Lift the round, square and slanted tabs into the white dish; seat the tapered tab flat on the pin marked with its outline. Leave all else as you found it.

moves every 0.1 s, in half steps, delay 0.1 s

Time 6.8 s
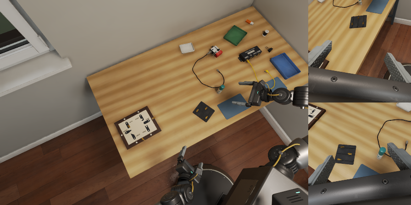C568 R611738360432564536539490592110e715677314 L547741277535557575569538439110e468704196

hold
R500496500 L500496500
R500488500e500488500 L500488500e500488500
R500476500e500476500 L500476500e500476500
R500464500e500464500 L500462500e500464500
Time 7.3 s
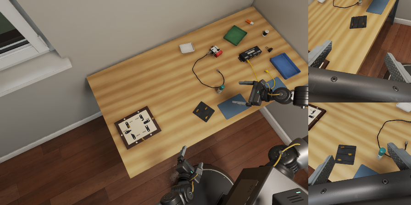C568 R611736360432564536539490592110e715677314 L547739277535557575569538439110e469703196

R500454498e500456498 L500454498e500454500
R500446498e501450496 L500446498e500446500
R500446500e500450498 L500446498e500446500
R500452500e500454500 L500452500e500454500
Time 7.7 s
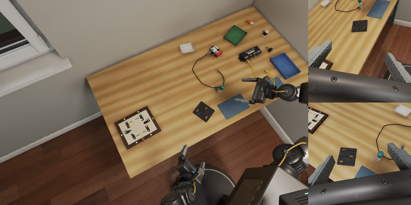C568 R611726360432564536539490592110e715668313 L547729277535557575569539439110e469694196

R500456500e500456500 L500456500e500456500
R498456500e500456500 L500456500e500456500
R500458500e500458500 L500458500e500458500
R500456498e500456500 L500456500e500458500
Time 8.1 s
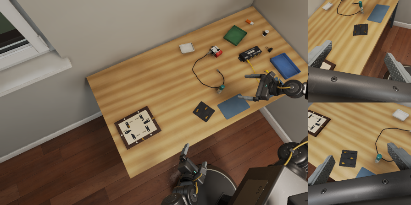C568 R611717360432564536539490592110e715659313 L547720277535557575569538439110e469685196

R500454498e500456500 L500456500e500456500
R500454500e500454500 L500456500e500454500
R500456500e500456502 L500456500e500456500
R500456500e500454502 L500454500e500454500
